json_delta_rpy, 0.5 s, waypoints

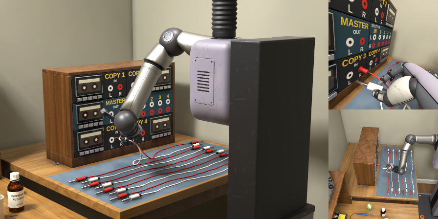R 536 -57 898, 69 -10 -72, 7 -98 20, 2, tips 13 29 104, 15 49 105, 5 38 53, -8 36 47. Base. Camera -802 1023 1334, 71 -68 -19, -69 -72 0

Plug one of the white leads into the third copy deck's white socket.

{"arm": {"position": {"x": 37.0, "y": -16.7, "z": -21.8}, "rotation": {"roll": -0.5, "pitch": -0.5, "yaw": -3.7}, "grip": 0.00, "thumb": {"thumb_x": 2.0, "thumb_y": 7.0, "thumb_z": -2.0}, "index": {"index_x": -0.9, "index_y": -7.1, "index_z": -2.0}, "middle": {"middle_x": 0.0, "middle_y": 0.0, "middle_z": -0.1}, "ring": {"ring_x": 0.0, "ring_y": 0.0, "ring_z": -0.1}}, "base": {"forward": 0.1, "left": 0.0, "turn_left": 0.0}}
